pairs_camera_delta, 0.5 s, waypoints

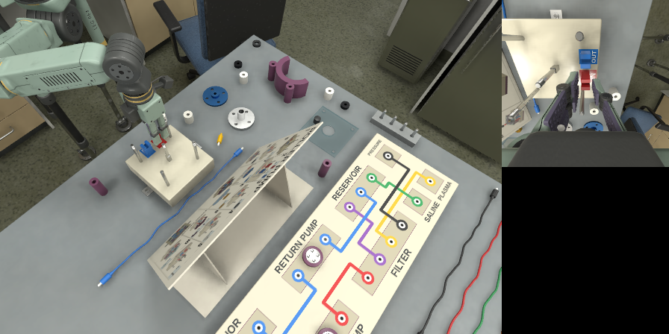R -245 -90 814, -3 47 88, -76 -59 28, 23. Base. Camera 783, 3 -47 -88

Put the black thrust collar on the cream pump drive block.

position x=+25 y=-71 z=-46 rotation rx=+0.3 ry=-3.4 rz=-6.5 grip=+25
